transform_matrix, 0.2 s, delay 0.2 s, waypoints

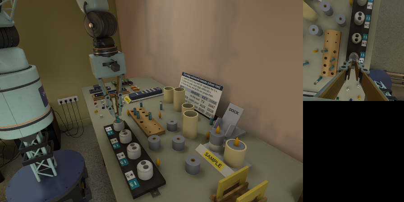R 452 -485 95, 0 0 -100, -100 1 0, 13. Base. Camera 324 -1138 430, 38 82 -42, 89 -44 -6
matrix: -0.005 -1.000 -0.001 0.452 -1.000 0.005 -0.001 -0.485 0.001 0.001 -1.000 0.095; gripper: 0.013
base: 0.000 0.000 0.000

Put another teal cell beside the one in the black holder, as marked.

matrix: -0.007 -1.000 -0.001 0.452 -1.000 0.007 -0.001 -0.485 0.001 0.001 -1.000 0.090; gripper: 0.011
